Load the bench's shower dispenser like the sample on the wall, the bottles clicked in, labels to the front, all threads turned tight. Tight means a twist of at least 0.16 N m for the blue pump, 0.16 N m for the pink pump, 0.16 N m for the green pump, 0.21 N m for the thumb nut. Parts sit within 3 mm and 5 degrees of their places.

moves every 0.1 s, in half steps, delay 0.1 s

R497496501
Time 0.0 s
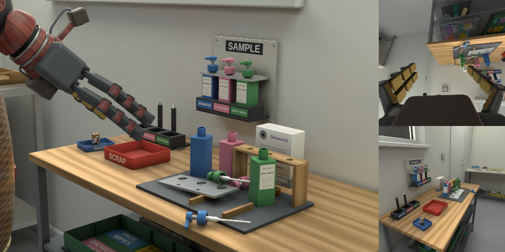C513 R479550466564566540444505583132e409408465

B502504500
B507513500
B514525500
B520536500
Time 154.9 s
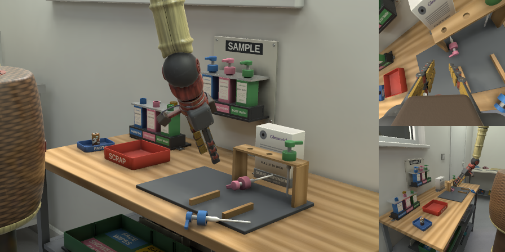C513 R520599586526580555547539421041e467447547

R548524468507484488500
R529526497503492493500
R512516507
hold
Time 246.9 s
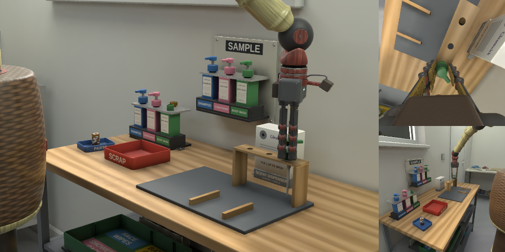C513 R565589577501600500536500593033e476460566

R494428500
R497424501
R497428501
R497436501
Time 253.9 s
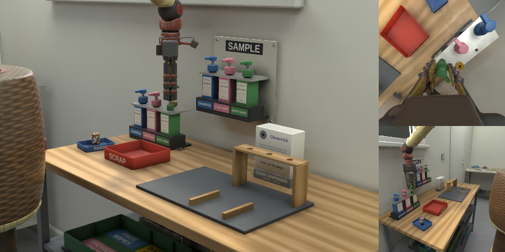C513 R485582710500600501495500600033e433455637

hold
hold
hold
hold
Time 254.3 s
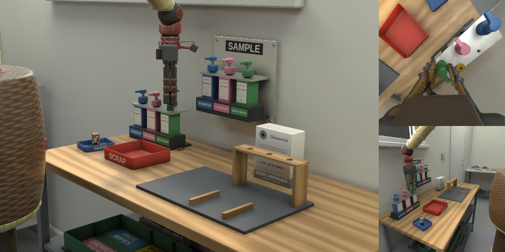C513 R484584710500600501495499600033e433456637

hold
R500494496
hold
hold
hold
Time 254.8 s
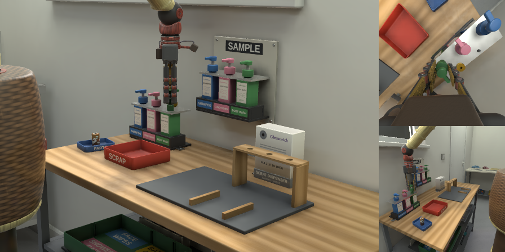C513 R484584710500600501495499600033e433456637

R499496497502500501500
R498498499504498502500
R498500499
R499504497
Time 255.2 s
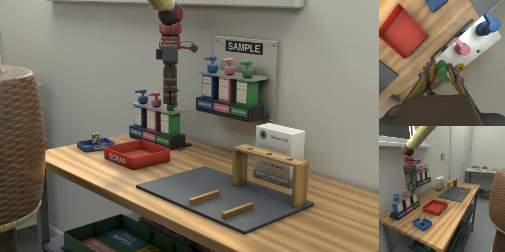C513 R484584710500600502495498600033e434456637

R499506497
R499508497
R500504496
hold
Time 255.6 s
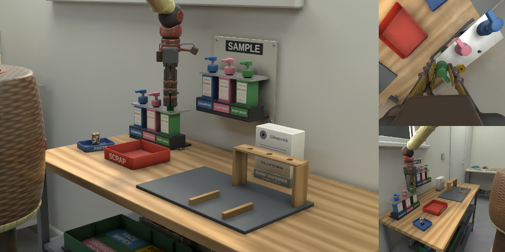C513 R484586710500600502495498600033e434457637

hold
hold
hold
hold
R499498497500526500500
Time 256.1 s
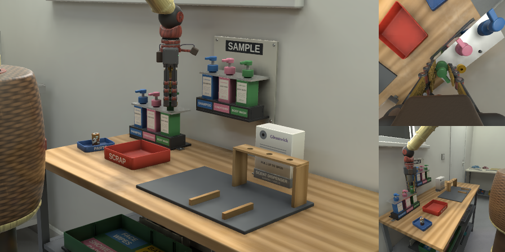C513 R484586710500600502495498600033e434458637

R499498497500556500500
R497496497500584500500
R497496497502604501500
R499496497502612501500
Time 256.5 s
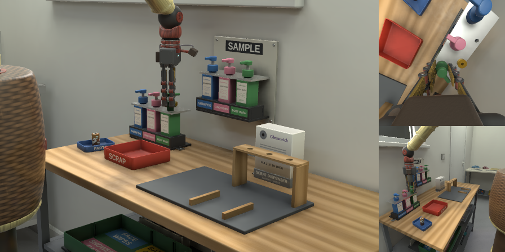C513 R484587710500600502532498595033e434457637

R499496497500614500500
R499496497500614500500
R499496497502614501500
R499496497502614501500
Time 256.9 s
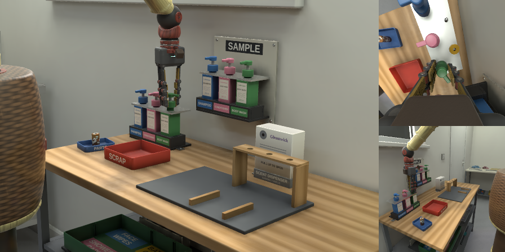C513 R485587710502600502592498538033e433457637

R499496497502614501500
R499496497502614501500
R499496497501614503500
R499496497501614503500
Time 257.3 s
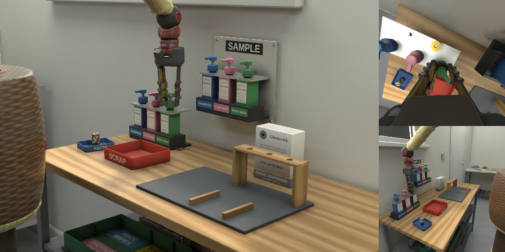C513 R485587710502600501584498445033e433458638

R499496497502614501500
R499496497502614501500
R499496497502614501500
R499496497502616501500
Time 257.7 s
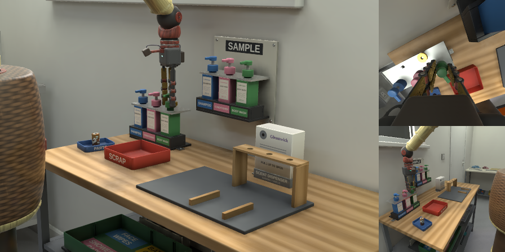C513 R485587710502600499524499403033e433459638

R499496497502616501500
R499496497502614501500
R499496497502614501500
R499496497502614501500
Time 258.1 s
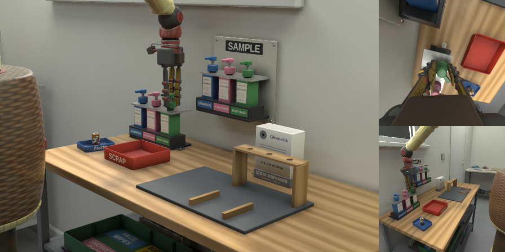C513 R485587710500600499441499419033e434459638

R499496497502614501500
R499496497502614501500
R499496497500610500500
R499496497500594500500
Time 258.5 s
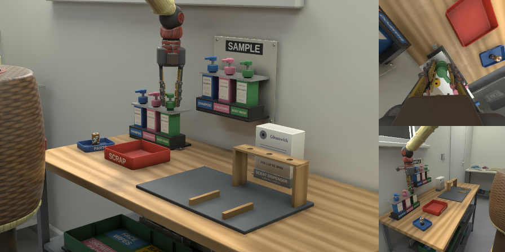C513 R484587710499600500400499492033e434459638

R499496497502570501500
R499496497500538500500
hold
hold
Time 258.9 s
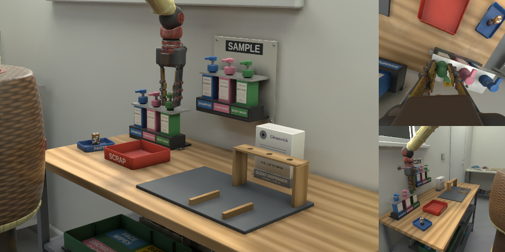C513 R484587710499600501410499544033e434459638

hold
R500494496500500500513
hold
hold
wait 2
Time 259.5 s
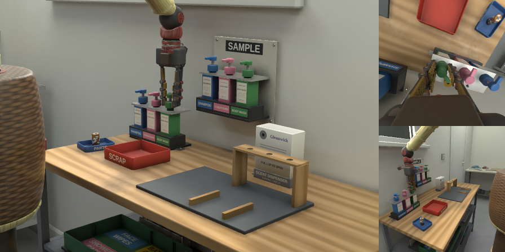C513 R484587710499600501410499544033e434459638

R499496497
hold
hold
R497486497
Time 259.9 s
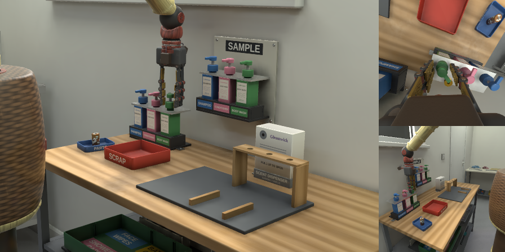C513 R485587710499600501410499544046e434459638

R497468497501500498500
R499450497
R498438495
R499448497500486500500
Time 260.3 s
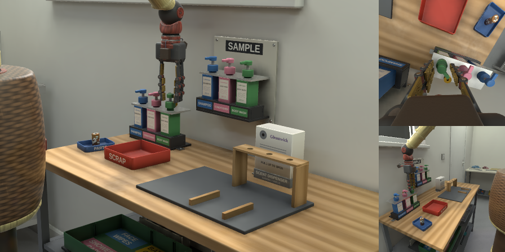C513 R484580710500600501410499544046e433453636

R501472498500462500500
R499494497498432499500
R499500497500406500500
R499498497500392500500
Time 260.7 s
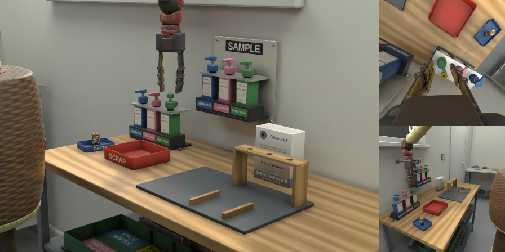C513 R485575710500600500401500517046e432452635

R498494495501388498500
R498494495501386498500
R497494497500386500500
R497498497500386500500
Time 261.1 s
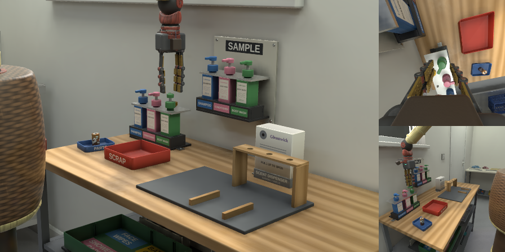C513 R485575710501600500428501430046e432451635

R499498497500388500500
R499496497500388500500
R499494497500386500500
R500496496500386500500
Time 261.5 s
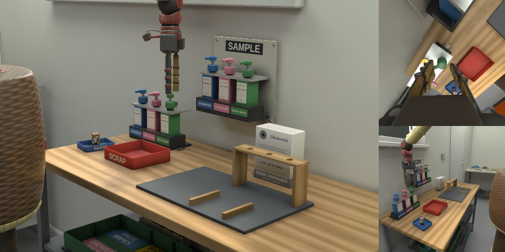C513 R484575710501600500495500400046e432451635

R498496495500386500500
R499496497502386501500
R499496497502388501500
R500496496501400498500
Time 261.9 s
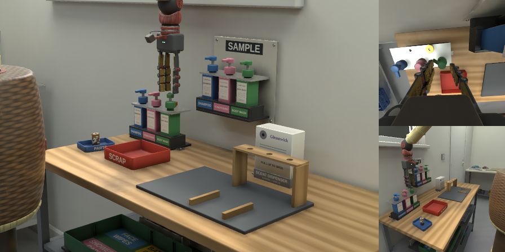C513 R484575710500600501573500431046e432451635

R500496496501418498500
R499510497500446500500
R497540497500476500500
R497556497
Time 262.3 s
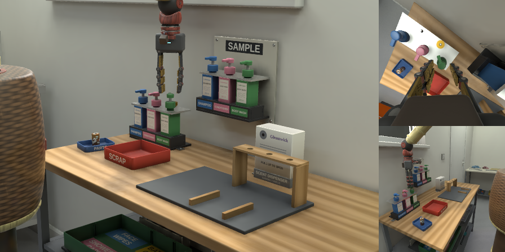C513 R485576710500600501599500486046e432452635

R499546497
R500524496500502500480
R500506496
hold
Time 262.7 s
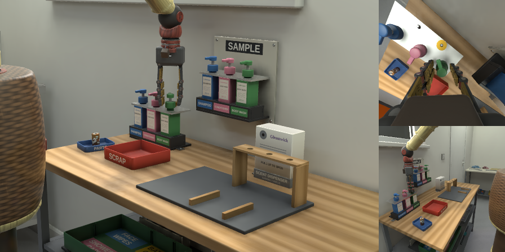C513 R485587710500600500599500488046e434458638

R499496497
hold
hold
R499498497501514498500
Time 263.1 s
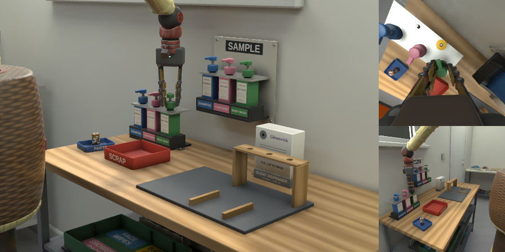C513 R485587710500600501599500488033e434459638

R499498497501538498500
R499498497500568500500
R499498497500594500500
R499498497500610500500
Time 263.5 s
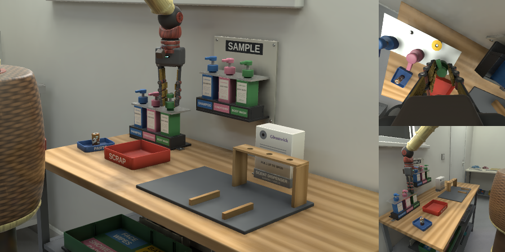C513 R485587710501600501592500461033e434459638

R499498497500614500500
R499498497500614500500
R499498497500614500500
R499498497500614500500
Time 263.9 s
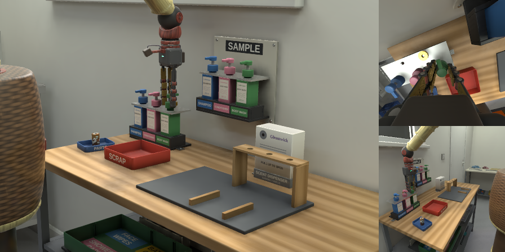C513 R484587710501600500522500402033e434459638

R499498497500614500500
R499498497500614500500
R499498497500614500500
R499498497502614501500
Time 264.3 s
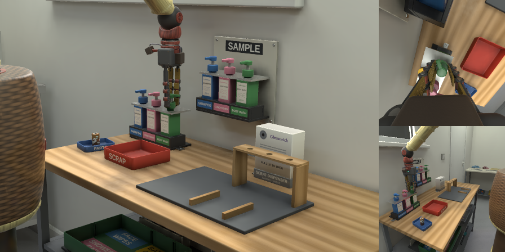C513 R484587710501600500450501414033e434459638

R500498496502614501500
R500498496500614500500
R499498497499614502500
R497498497500602500500
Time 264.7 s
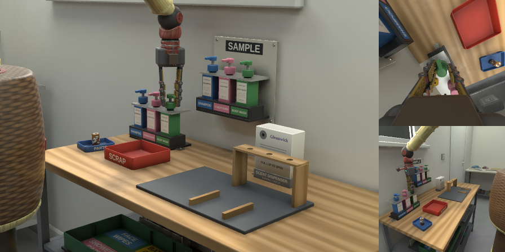C513 R485587710501600500400501492033e434459638

R498498495500582500500
R498498495501554503500
R498498495500524500500
hold
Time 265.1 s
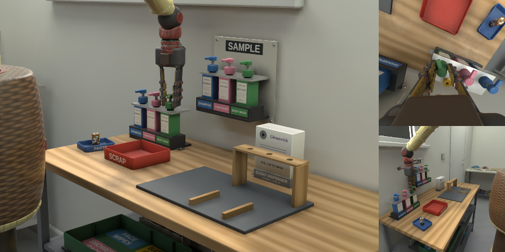C513 R485587710501600500410500543033e434459638

hold
R497498497500500500513
hold
hold
hold
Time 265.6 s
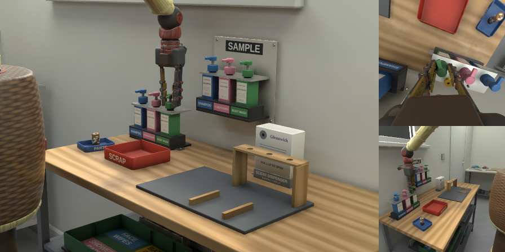C513 R484587710501600500410501544034e434459638

R499494497
hold
R500490496
R499476497
